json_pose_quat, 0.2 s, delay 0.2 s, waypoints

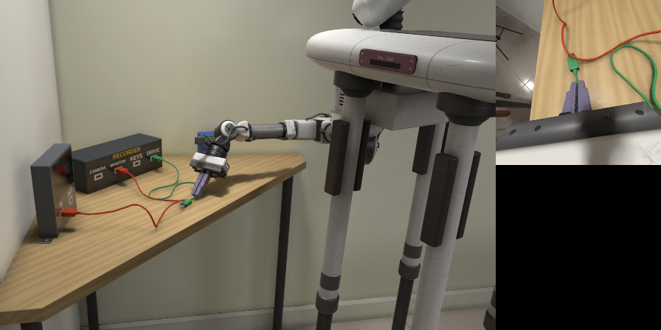R 546 316 18, -36 64 -68, 87 49 1, 2. Base. Camera -597 885 559, 79 -52 -33, -53 -84 4
{"arm": {"position": [0.546, 0.316, 0.018], "rotation": [0.344, -0.461, -0.792, -0.204], "gripper": 0.002}, "base": [0.000, 0.000, 0.000]}

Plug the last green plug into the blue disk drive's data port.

{"arm": {"position": [0.551, 0.281, 0.019], "rotation": [0.328, -0.519, -0.755, -0.230], "gripper": 0.000}, "base": [0.000, 0.000, 0.001]}
